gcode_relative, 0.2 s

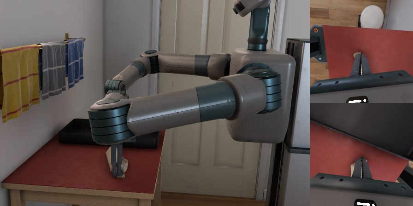R 567 -118 15, -1 0 -100, -97 -24 1, 4. L 514 97 16, 0 0 -100, 97 23 0, 5. Base. Camera 272 1220 539, 10 -97 -23, -99 -11 3

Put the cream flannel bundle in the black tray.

T1 G91 G1 X0.1 Y-0.2 Z6.6 A0.0 B-0.2 C0.0 S0.0
T2 G91 G1 X-0.1 Y0.4 Z6.1 A0.0 B0.0 C0.0 S0.0
